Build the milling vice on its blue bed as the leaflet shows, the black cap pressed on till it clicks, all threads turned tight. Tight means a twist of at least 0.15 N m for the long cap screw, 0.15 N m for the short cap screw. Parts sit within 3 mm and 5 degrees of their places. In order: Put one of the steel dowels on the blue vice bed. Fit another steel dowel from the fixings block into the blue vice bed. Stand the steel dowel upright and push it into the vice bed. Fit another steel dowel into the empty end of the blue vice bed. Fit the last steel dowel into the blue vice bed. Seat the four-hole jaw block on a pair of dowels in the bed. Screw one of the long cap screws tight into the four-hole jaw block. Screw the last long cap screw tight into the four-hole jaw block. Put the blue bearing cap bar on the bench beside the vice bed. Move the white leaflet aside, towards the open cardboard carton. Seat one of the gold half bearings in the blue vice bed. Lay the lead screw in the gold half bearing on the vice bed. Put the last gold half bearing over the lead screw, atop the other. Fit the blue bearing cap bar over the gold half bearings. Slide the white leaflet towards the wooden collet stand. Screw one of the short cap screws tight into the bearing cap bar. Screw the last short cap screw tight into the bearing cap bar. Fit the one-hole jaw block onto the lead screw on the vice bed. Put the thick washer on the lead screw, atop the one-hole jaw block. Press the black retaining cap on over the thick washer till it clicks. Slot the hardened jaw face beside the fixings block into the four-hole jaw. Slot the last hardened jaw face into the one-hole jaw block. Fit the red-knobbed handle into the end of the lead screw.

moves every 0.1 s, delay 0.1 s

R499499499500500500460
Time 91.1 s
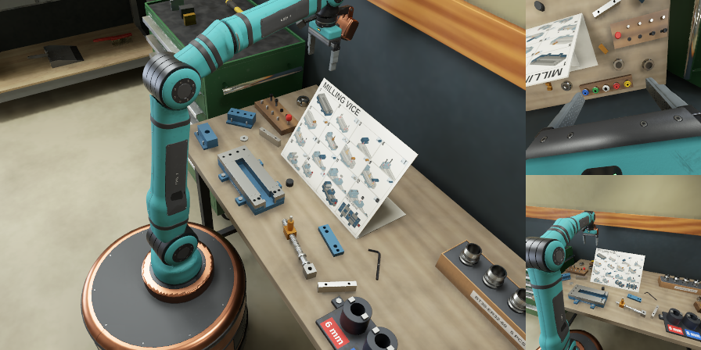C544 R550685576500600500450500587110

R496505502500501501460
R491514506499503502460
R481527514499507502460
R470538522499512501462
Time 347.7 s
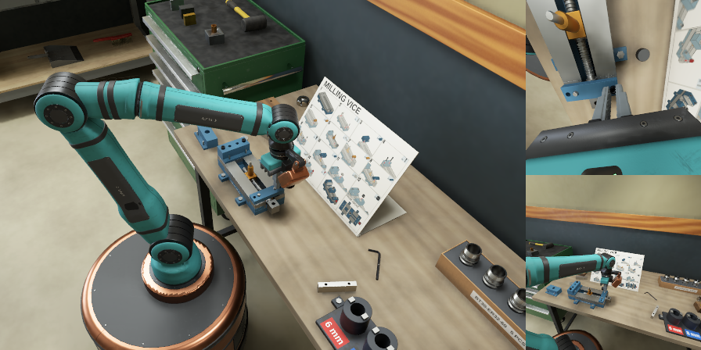C544 R515737484500600500588500547011

R499500500500571500500
R499500500500571500500
R499500500500571500500
R499500500500570500500
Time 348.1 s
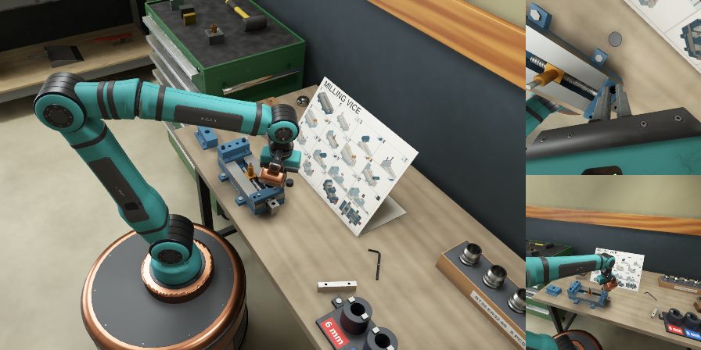C544 R515737484500600500595500468011

R499500500500553500500
R499499500500531500500
hold
hold
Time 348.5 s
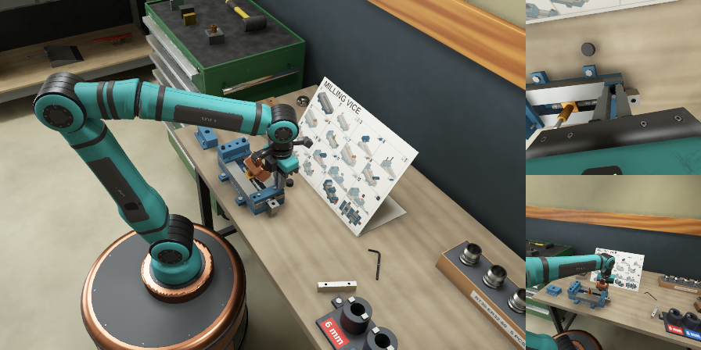C544 R515737484501600500556500417011

hold
hold
R499499500500497500510
R499499500500490500508
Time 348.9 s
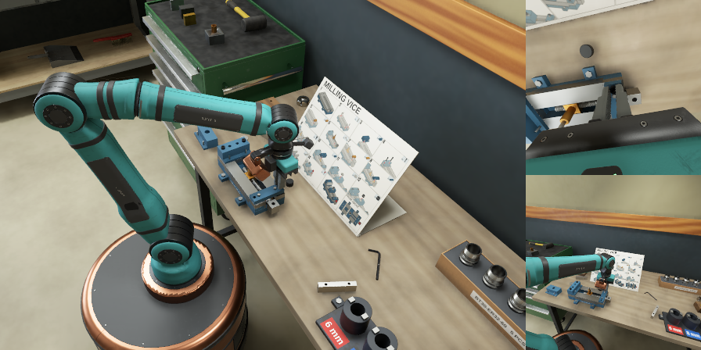C544 R515737484501600500554500416012

R499499500500471500500
R499499499500451500500
R499499499500437500500
R499499499500431500500
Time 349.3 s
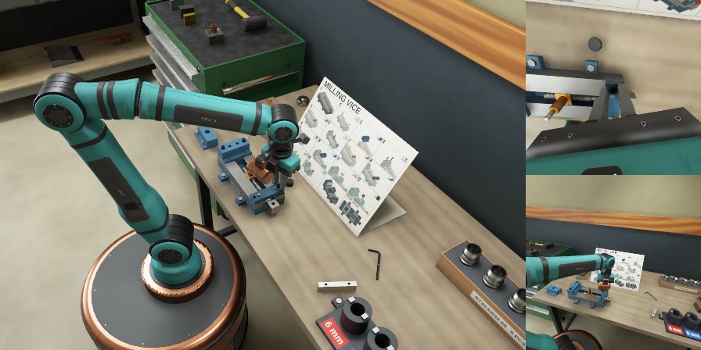C544 R515737484500600500580500440019

R499499500500429500500
R499499500500429500500
R499499500500429500500
R499500500500429500500
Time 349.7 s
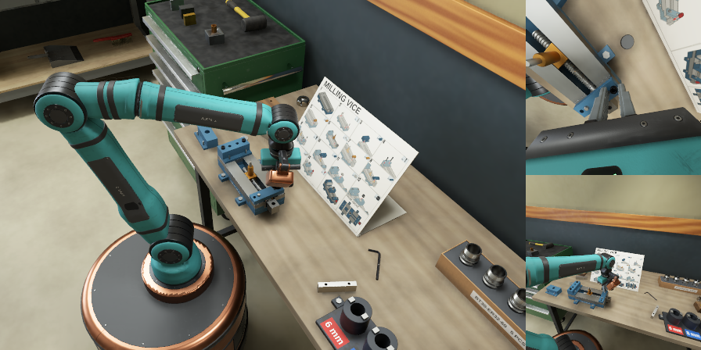C544 R515737484500600500599500516019

R499500499500428500500
R499499499500428500500
R499499499500429500500
R499499500500429500500
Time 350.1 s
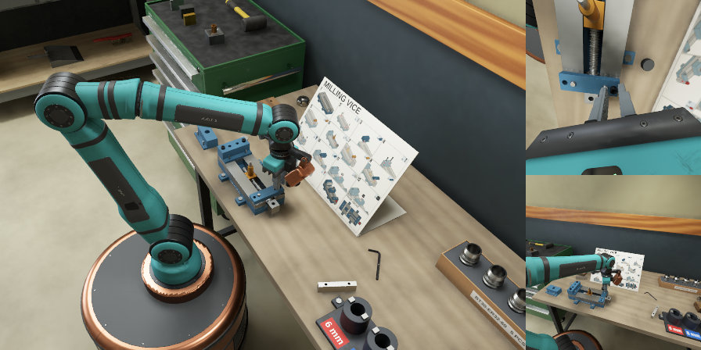C544 R515737484499600500555501584019

R499499500500429500500
R499499499501428500500
R500499499501429500500
R500499499501429500500
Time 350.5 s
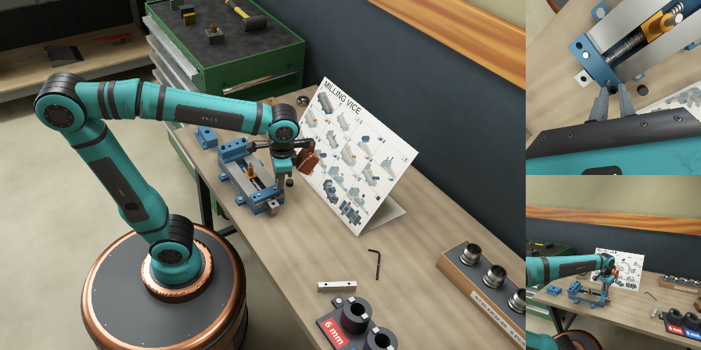C544 R515737484500600499476500597019

R500499500500429500500
R499499500500428500500
R499499500500428500500
R499499499500429500500
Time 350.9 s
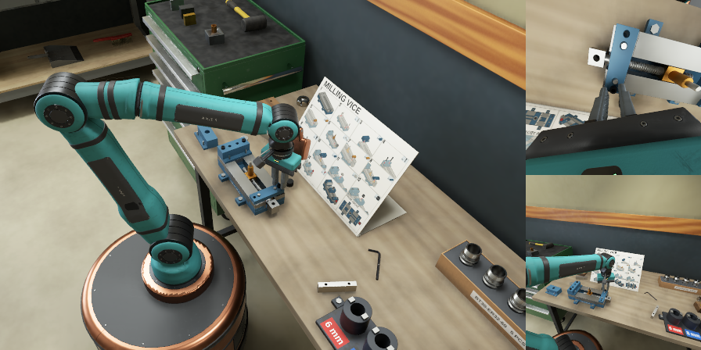C544 R515737484500600499413500548019

R499499499500429500500
R499499499500429500500
R499499500500428500500
R499499500500428500500
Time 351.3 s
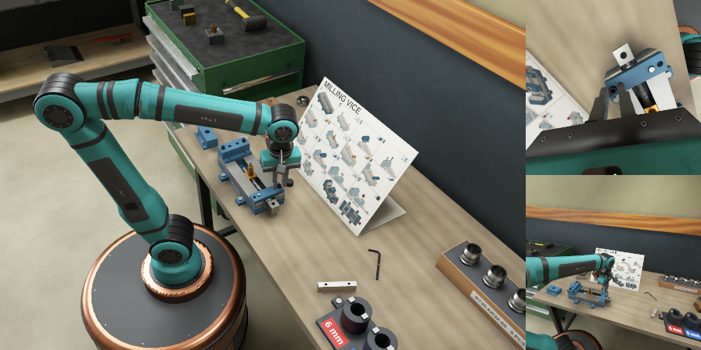C544 R515737484501600499405500469019

R500499500500430500500
R500499499500447500500
hold
R499499500500488501500
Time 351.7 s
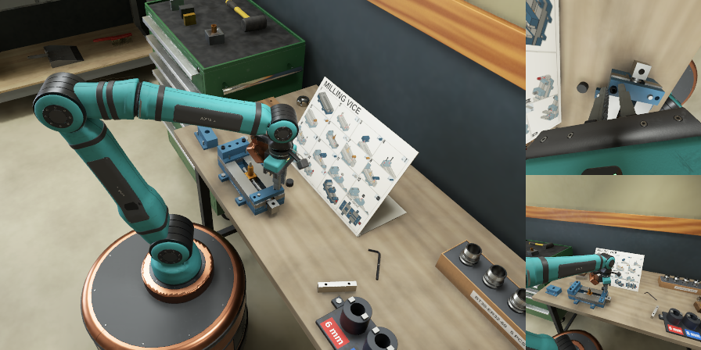C544 R515737484501600500449500414019

hold
hold
hold
R499499499500504500482
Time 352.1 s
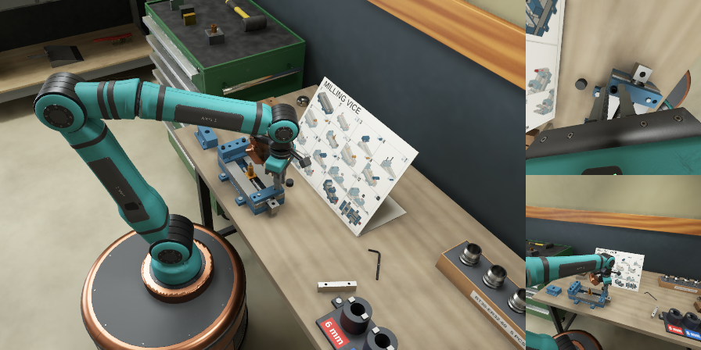C544 R515737484500600500455500411019

R499500499500510499500
R499500499500529499500
R499500500500548500500
R499500500500563500500
